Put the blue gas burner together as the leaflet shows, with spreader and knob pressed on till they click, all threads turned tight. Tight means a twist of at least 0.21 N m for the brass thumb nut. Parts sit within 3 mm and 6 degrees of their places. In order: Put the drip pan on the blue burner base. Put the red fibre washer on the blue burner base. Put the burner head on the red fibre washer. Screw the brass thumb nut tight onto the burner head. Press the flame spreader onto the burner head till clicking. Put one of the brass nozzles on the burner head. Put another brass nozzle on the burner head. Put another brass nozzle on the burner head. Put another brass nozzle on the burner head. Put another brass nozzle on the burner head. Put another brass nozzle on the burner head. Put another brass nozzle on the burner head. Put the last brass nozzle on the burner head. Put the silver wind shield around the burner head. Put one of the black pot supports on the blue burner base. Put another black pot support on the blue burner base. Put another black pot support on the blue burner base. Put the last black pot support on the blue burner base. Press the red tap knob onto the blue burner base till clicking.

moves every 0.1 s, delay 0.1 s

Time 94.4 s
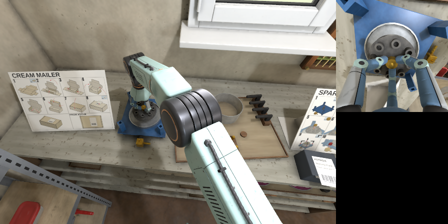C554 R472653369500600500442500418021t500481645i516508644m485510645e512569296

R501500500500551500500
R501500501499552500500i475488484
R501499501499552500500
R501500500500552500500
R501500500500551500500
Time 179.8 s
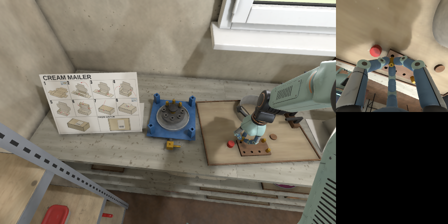C554 R585660332500600500600500495011t500486645i511506644m488507644e570532279

R462462514500506500500
R452468518500507500500
R446475521500507500500
R443483522500507500500
R442487522500507501500
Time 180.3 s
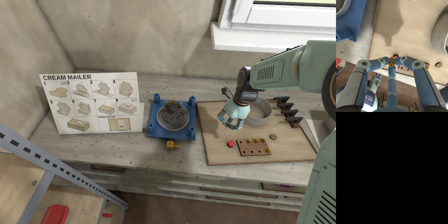C554 R563645341501600500599499484011t500486645i511506644m488507644e559527275

R442489522500507501500
R442490522500508501500
R442490521500508501500
R442490521500508501500
R442491522501507501500
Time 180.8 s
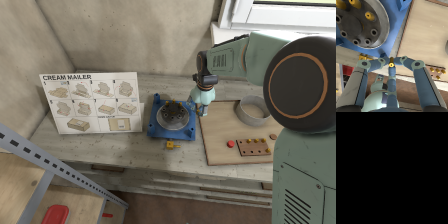C554 R531639353500600500595500470011t500486645i511506644m488507644e546531280

R442494522501507500500
R445498520500506500500
R449503519500505501500
R460511515501504501500
R474517510501503501500
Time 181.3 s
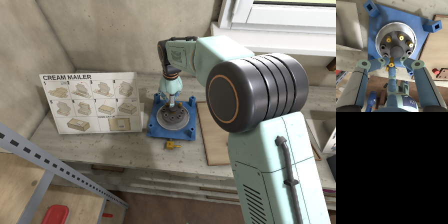C554 R502637365500600500591500459011t500486645i511506644m488507644e531543288

R487517505
R495514502500501500500
R500508500
hold
hold
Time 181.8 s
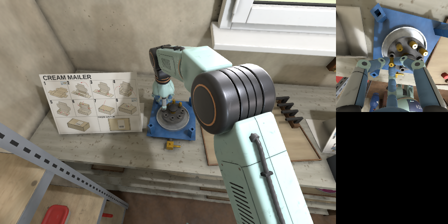C554 R496644367500600500590500457011t500486645i511506644m488507644e526550292

hold
R500500500
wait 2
R500500500501500502500
R501502500502500504500
R501503499
